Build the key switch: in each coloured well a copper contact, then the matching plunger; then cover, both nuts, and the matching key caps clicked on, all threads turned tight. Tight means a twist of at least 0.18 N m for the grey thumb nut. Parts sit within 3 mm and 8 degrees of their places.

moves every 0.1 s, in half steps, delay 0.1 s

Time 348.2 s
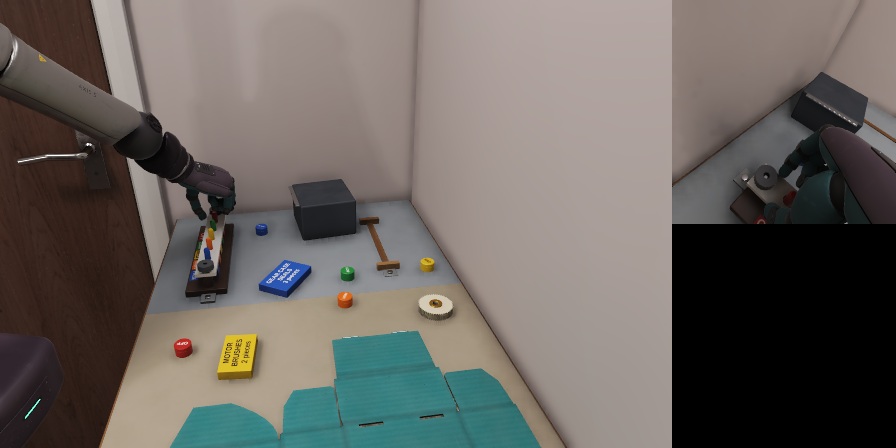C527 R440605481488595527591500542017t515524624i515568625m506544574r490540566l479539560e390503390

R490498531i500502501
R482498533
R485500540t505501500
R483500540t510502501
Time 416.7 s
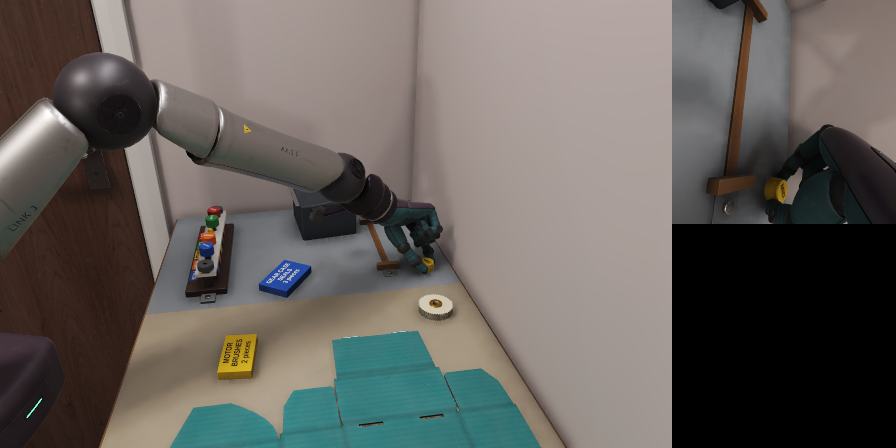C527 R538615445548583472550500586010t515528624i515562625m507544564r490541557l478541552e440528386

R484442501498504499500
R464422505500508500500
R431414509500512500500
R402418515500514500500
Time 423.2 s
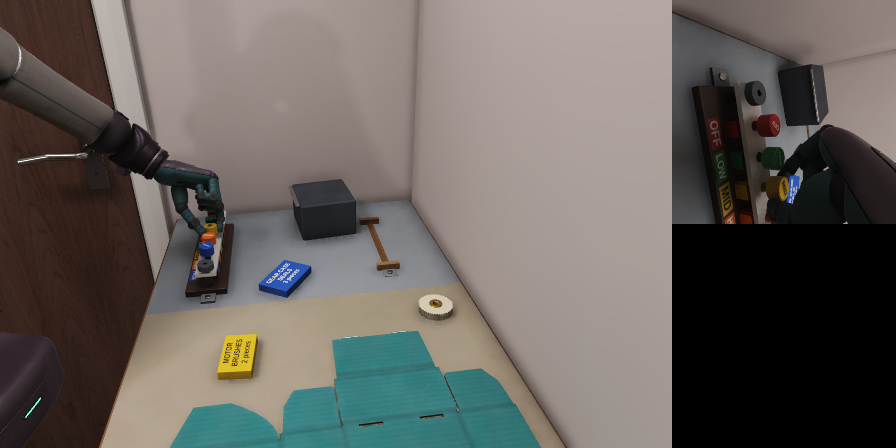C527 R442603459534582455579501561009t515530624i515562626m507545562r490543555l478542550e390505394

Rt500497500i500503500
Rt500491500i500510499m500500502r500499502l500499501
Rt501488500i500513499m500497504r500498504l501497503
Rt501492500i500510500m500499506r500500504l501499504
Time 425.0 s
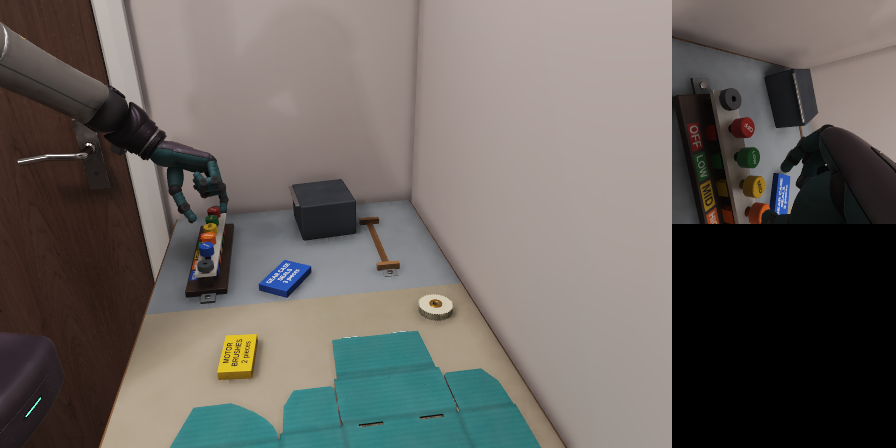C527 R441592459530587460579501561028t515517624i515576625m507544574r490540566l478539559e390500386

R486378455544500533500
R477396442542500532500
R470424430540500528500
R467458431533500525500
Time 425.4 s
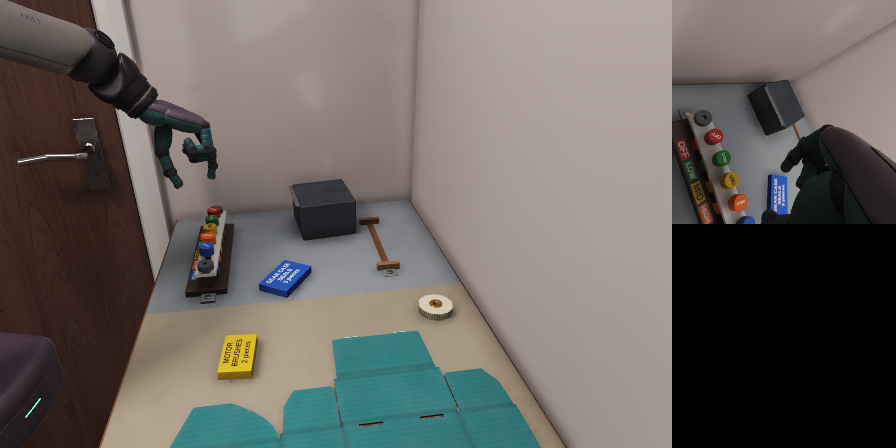C527 R440576455516596479579501561028t515517624i515576625m507544574r490540566l478539559e387492364

R471488441526500519500
R480502459518502513500
R489506477
hold
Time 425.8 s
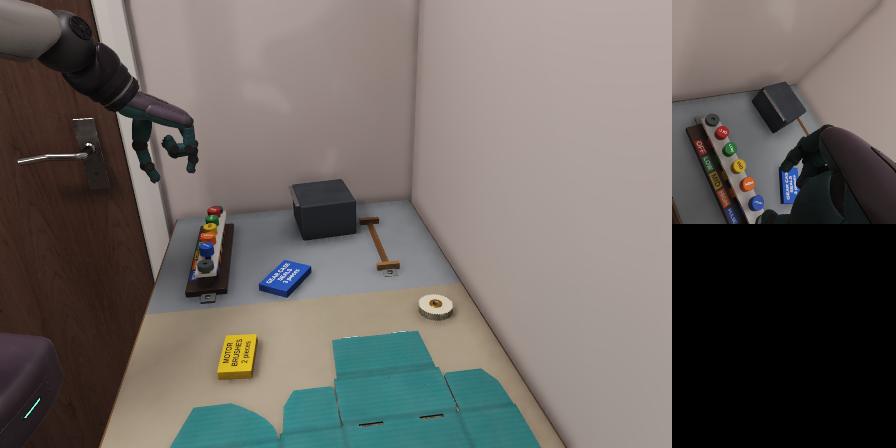C527 R434569445502600497579500561028t515517624i515576625m507544574r490540566l478539559e381490349

hold
hold
hold
hold
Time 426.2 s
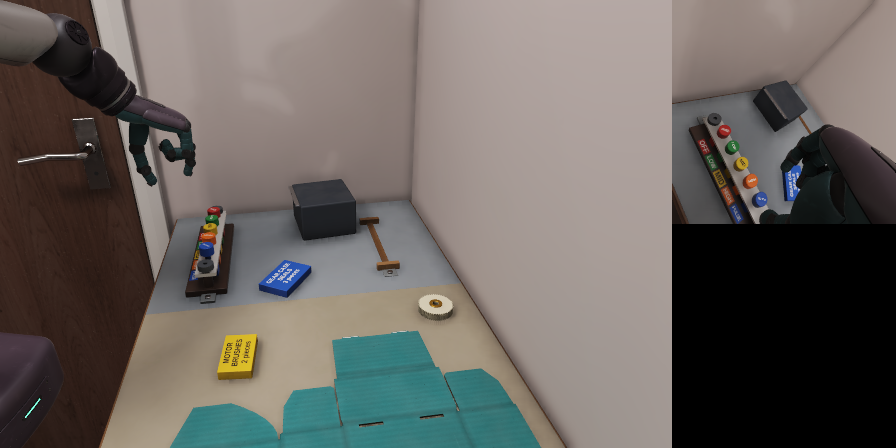C527 R433570444500600500580500560028t515517624i515576625m507544574r490540566l478539559e380490347

hold
hold
hold
hold
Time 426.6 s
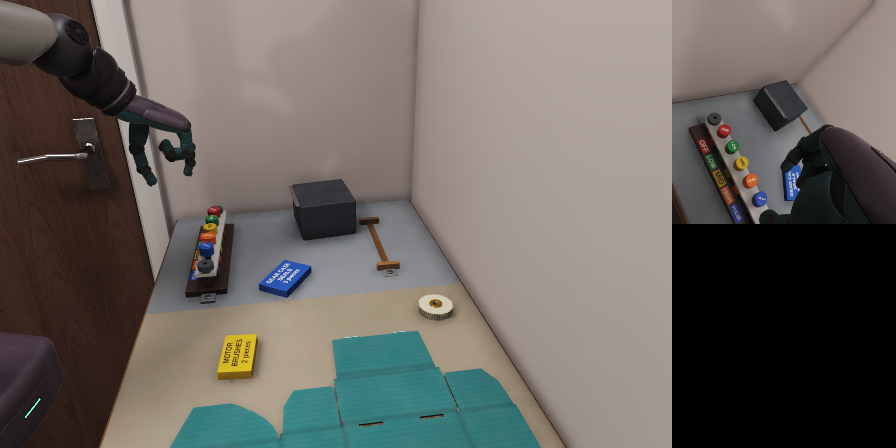C527 R433570444500600500580500560028t515517624i515576625m507544574r490540566l478539559e380490347

hold
hold
hold
hold
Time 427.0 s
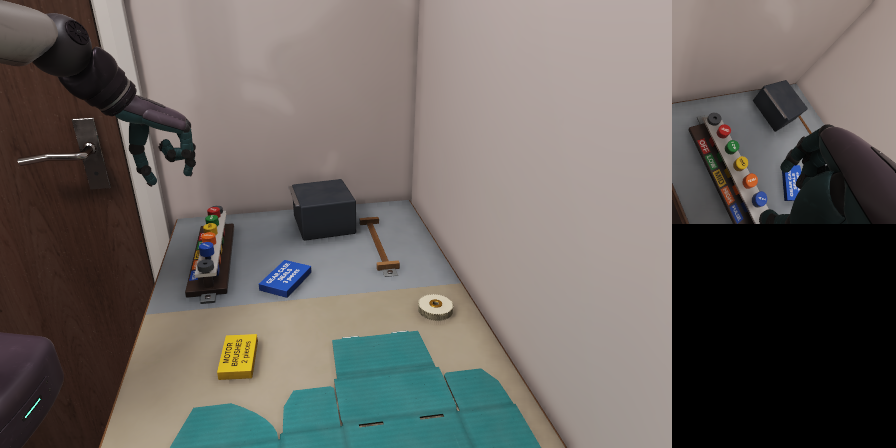C527 R433570444500600500580500560028t515517624i515576625m507544574r490540566l478539559e380490347

done
